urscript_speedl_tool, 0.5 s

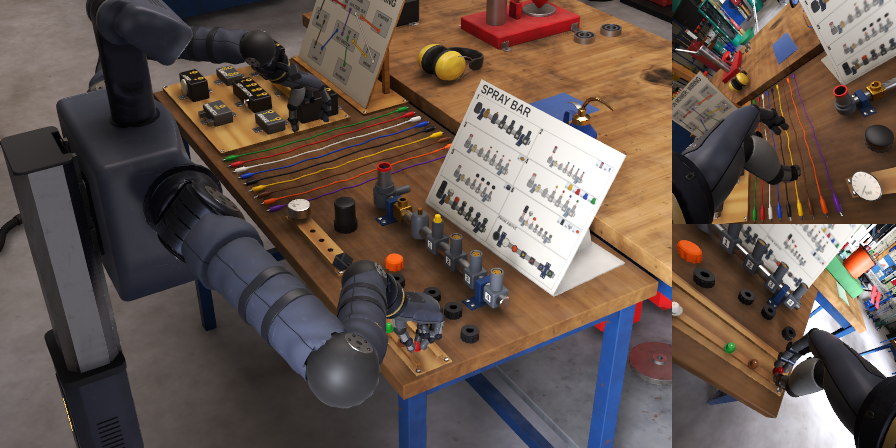R 90 1081 1255, 4 100 2, 85 -4 53, 6, tips 15 35 124, 23 56 126, 7 55 126, -10 41 61, -22 40 55. L -103 923 1823, 0 100 0, -80 0 -61, 60, tips 15 -9 124, 24 -84 125, 6 -85 126, -10 -40 66, -21 -39 60. Base. Camera 1985, -3 55 84, 100 5 0

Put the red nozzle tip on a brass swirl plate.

speedl(in_tool([0.120, 0.165, -0.073, 0.00, 0.02, -0.36]), a=5) # right
rq_move(255) # right
set_thumb([0.000, 0.000, 0.000]) # right
set_index([0.000, 0.000, 0.000]) # right
set_middle([0.000, 0.000, 0.000]) # right
set_ring([0.000, 0.000, 0.000]) # right
set_little([0.000, 0.000, 0.000]) # right
speedl(in_tool([0.000, 0.000, 0.000, 0.00, 0.00, 0.00]), a=5) # left
rq_move(95) # left
set_thumb([0.000, 0.000, 0.000]) # left
set_index([0.000, 0.000, 0.000]) # left
set_middle([0.000, 0.000, 0.000]) # left
set_ring([0.000, 0.000, 0.000]) # left
set_little([0.000, 0.000, 0.000]) # left
set_base([0.000, 0.000, 0.000])
